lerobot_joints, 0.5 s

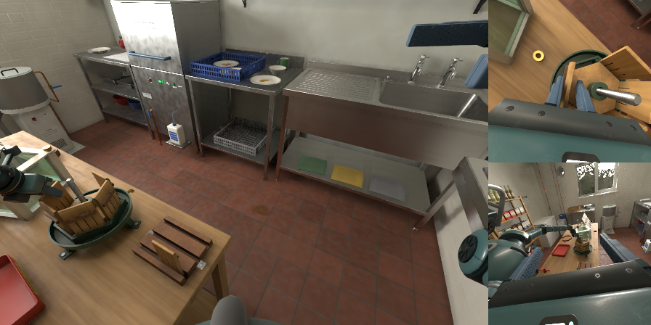R joints 46 35 24 129 -64 89 0, 310 -198 611, 27 96 -7, 96 -27 4, 110. L joints 71 63 -85 56 -84 46 -13, 585 556 175, 49 -1 -87, -3 -100 0, 24. Torso joints 469. Base. Head -3 39. Camera 115 -5 649, 78 -4 -63, -6 -100 0
{"right_j1.pos": 46.4, "right_j2.pos": 35.0, "right_j3.pos": 24.4, "right_j4.pos": 128.7, "right_j5.pos": -64.2, "right_j6.pos": 89.0, "right_j7.pos": -0.3, "right_grip.pos": 100, "left_j1.pos": 70.8, "left_j2.pos": 63.5, "left_j3.pos": -85.2, "left_j4.pos": 55.6, "left_j5.pos": -83.5, "left_j6.pos": 45.8, "left_j7.pos": -13.3, "left_grip.pos": 22, "t1.pos": 469.3, "forward.pos": 0.0, "left.pos": 0.0, "turn_left.pos": 0.0, "pan.pos": -3.3, "tilt.pos": 38.9}

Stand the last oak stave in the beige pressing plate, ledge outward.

{"right_j1.pos": 46.4, "right_j2.pos": 35.0, "right_j3.pos": 24.4, "right_j4.pos": 128.7, "right_j5.pos": -64.2, "right_j6.pos": 89.0, "right_j7.pos": -0.3, "right_grip.pos": 100, "left_j1.pos": 74.8, "left_j2.pos": 72.2, "left_j3.pos": -82.0, "left_j4.pos": 65.2, "left_j5.pos": -80.5, "left_j6.pos": 54.2, "left_j7.pos": -23.1, "left_grip.pos": 27, "t1.pos": 469.3, "forward.pos": -0.1, "left.pos": 0.1, "turn_left.pos": 0.0, "pan.pos": -3.3, "tilt.pos": 38.9}
